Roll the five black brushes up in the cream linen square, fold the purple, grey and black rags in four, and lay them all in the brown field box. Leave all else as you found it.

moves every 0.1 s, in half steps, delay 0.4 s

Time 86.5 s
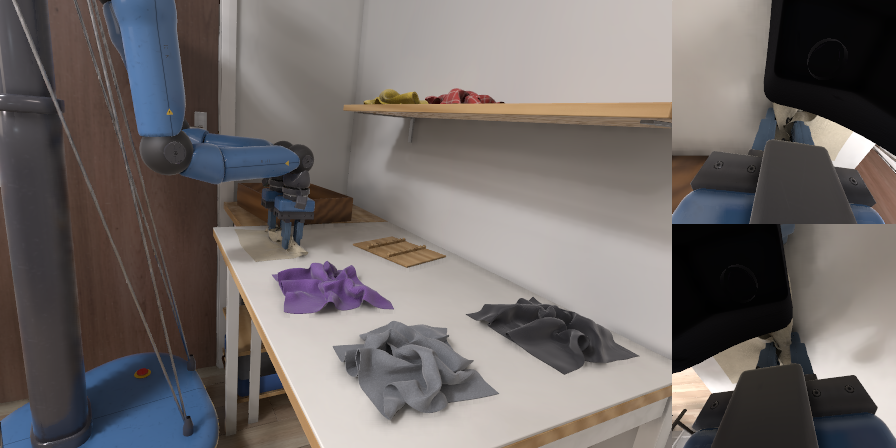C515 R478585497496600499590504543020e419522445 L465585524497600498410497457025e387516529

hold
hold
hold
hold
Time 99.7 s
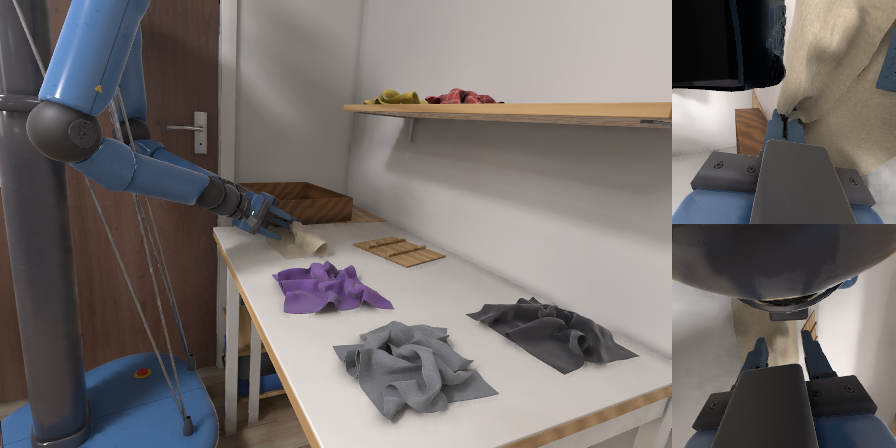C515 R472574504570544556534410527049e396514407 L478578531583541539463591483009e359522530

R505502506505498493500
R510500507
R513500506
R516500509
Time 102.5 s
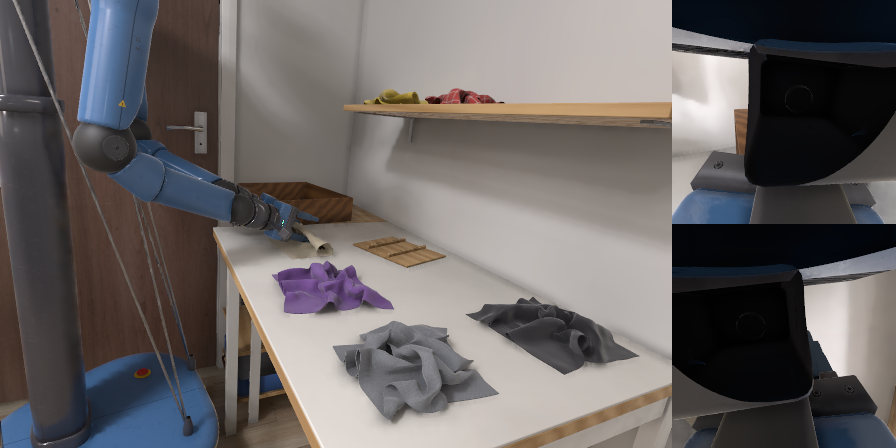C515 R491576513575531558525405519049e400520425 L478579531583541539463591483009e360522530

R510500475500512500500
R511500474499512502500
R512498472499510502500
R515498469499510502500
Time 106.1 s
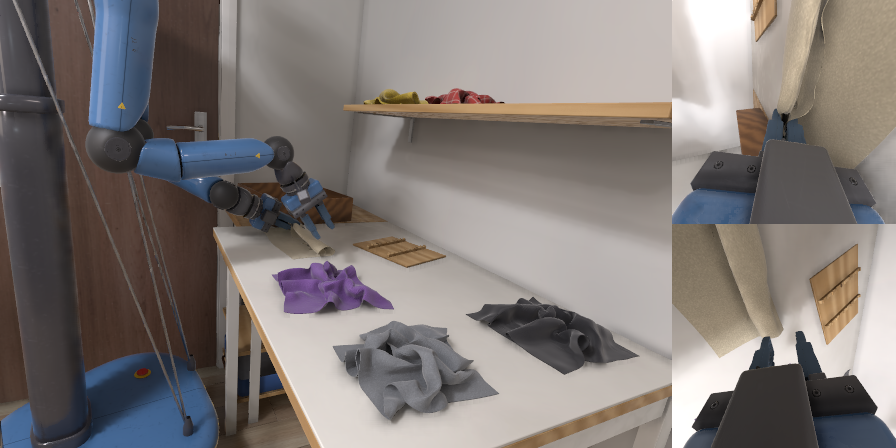C515 R499570489549584522577446536029e401521433 L478579531581541542460591489009e361522529

R482504526489500526500
R484508523488500524496
R488512521488500524500
R490518517489500522496
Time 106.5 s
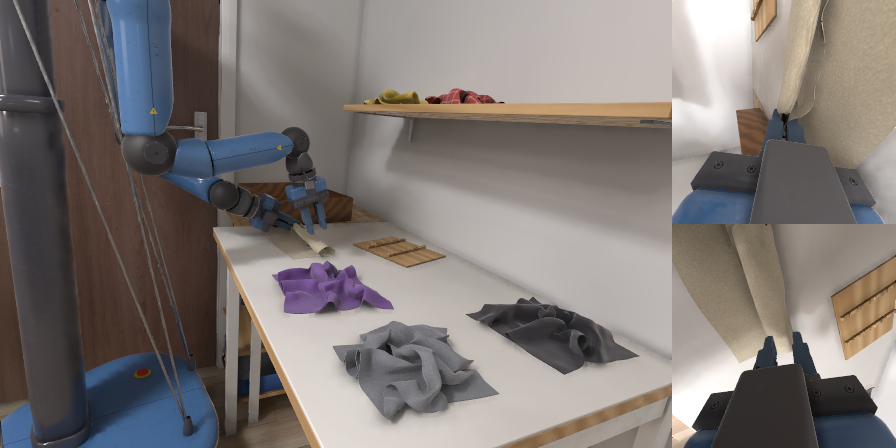C515 R494571497528595513586470540021e413522440 L478579531581541542460591489009e361522529

R491522516492500519500
R492520511494500515496
R494514508496500509500
R498506503499500504497
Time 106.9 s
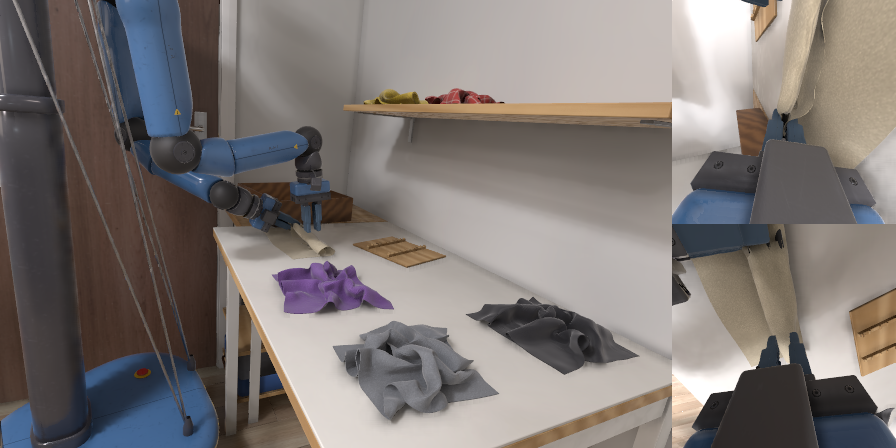C515 R491574502510599504590489542013e423522448 L478579531581541542460591489009e361522529

hold
R500498500500500500497
hold
hold
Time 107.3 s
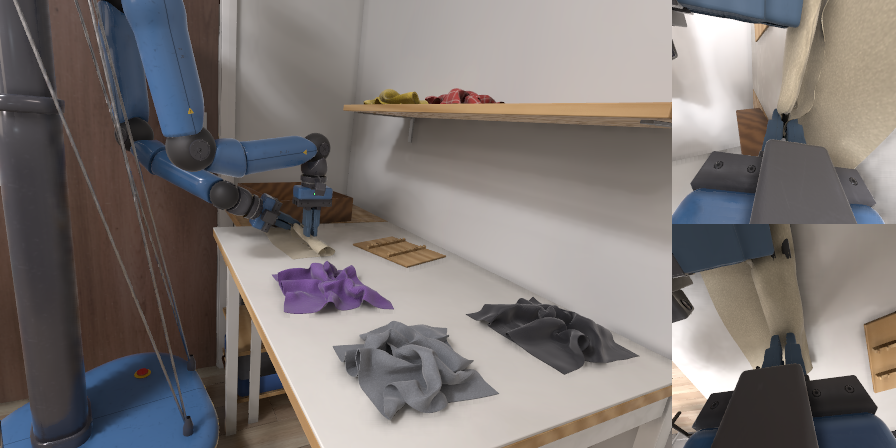C515 R490577504500600500591500542009e428520453 L478579531581541541460591489009e361522529

hold
R502502501 L500498500500500500516
R502506501
R503508502
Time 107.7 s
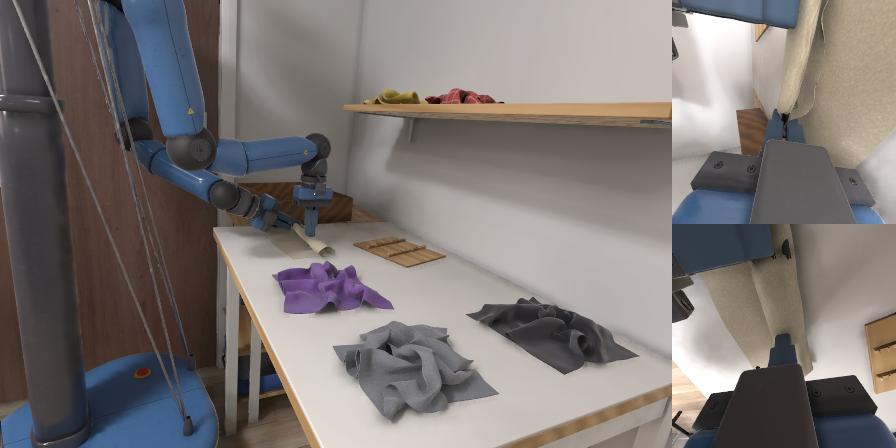C515 R490577504500600500591500542000e428520453 L478579531581541542460591489009e361522529

R503508502
R503506502
R503506502
hold
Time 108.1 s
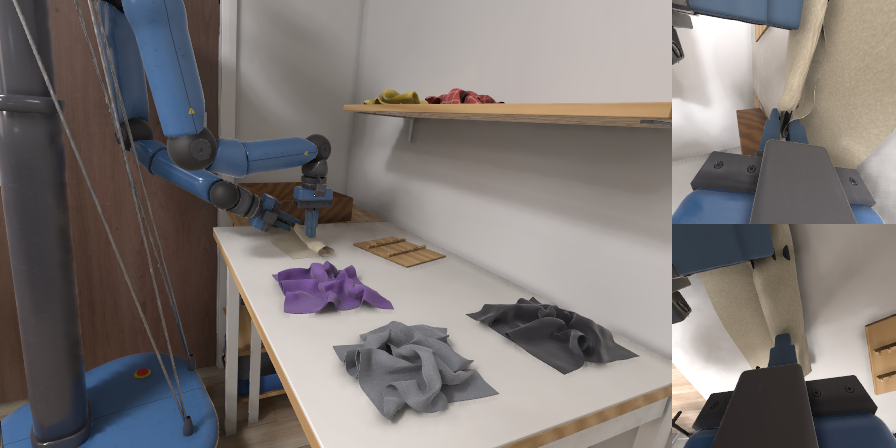C515 R490578505500600500591500542000e429520453 L478579531581541542460591489021e361522529

hold
hold
hold
hold
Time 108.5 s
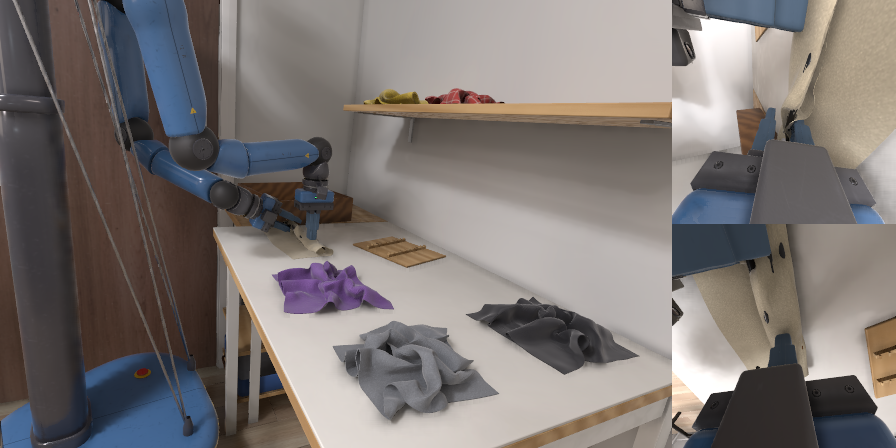C515 R491580505500600500591500542000e429520454 L478579531581541542460591489025e361522529

R500502500
R500504500
hold
R500502500
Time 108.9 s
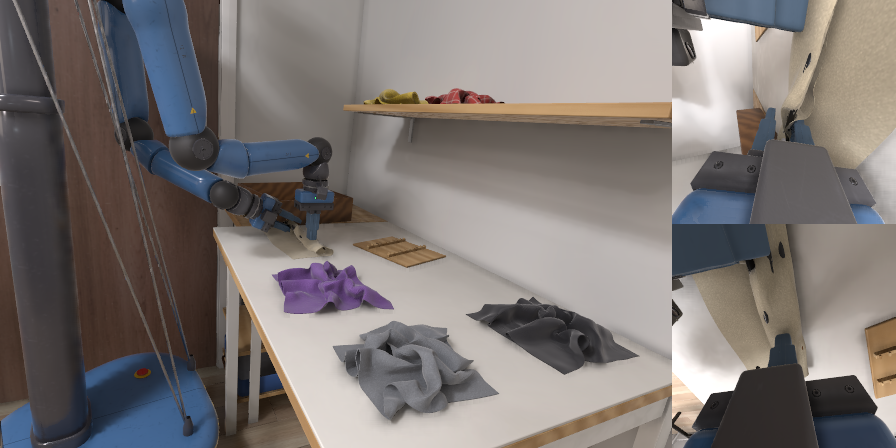C515 R491580505500600500591500542000e430520454 L478579531581541541460591489025e361522529

hold
R498502499
R498504499
R500504500
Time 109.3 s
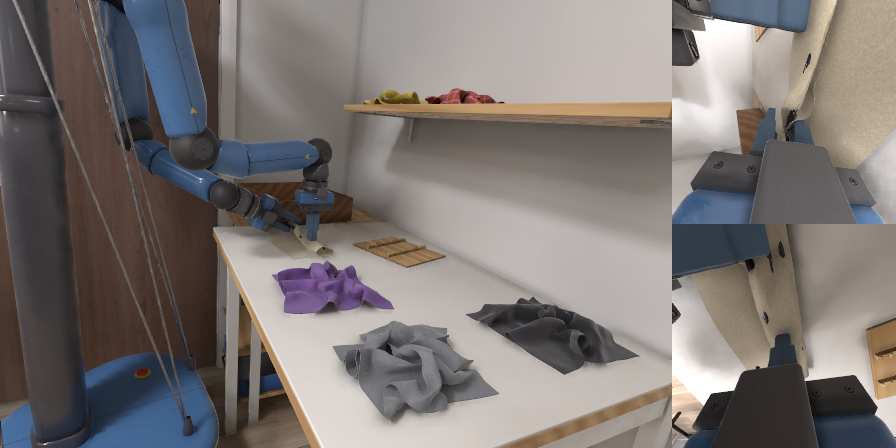C515 R491581505500600500591500542000e430520454 L478579531581541541460591489025e361522529

R500502500
R500502500
hold
R500502500
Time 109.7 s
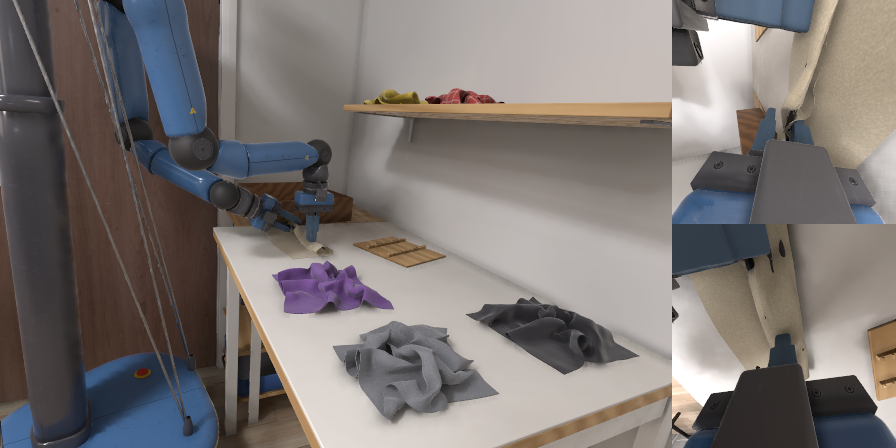C515 R491581505500600500591500542000e429520454 L478579531581541541460591489025e361522529

R500502500
R500504500
hold
hold
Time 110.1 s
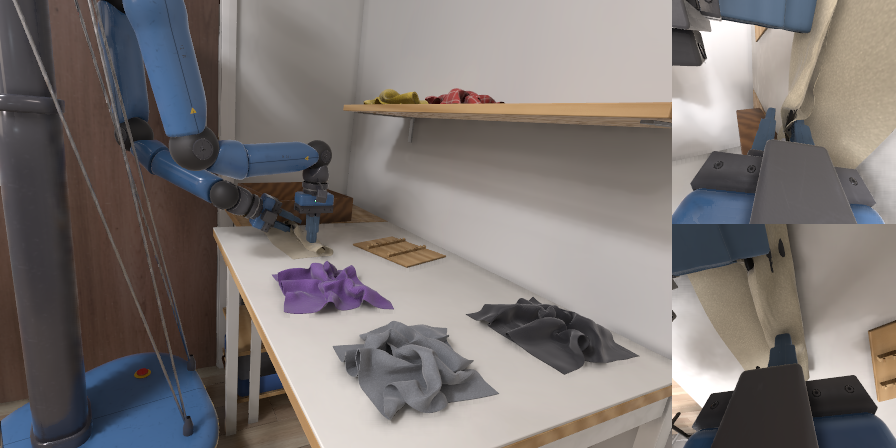C515 R491582505500600500591500542000e430520454 L478579531581541541460591489025e361522529

hold
R498504499 L499500502
L497500505498500499500
R498502499 L495500511495500497500
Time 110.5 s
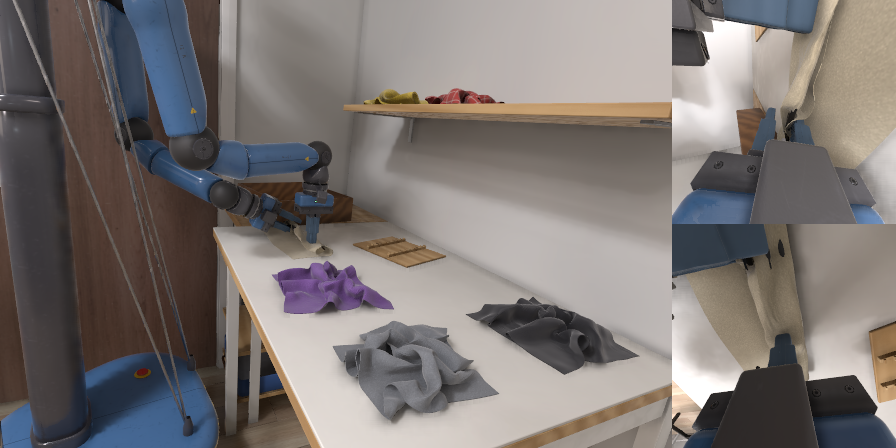C515 R491582505500600500591500542000e430520454 L478579531581541542460591489025e361522529

L493498517493500495500
L492498519493500495500
R500504500 L490500517495500497500
L489500519497500498500
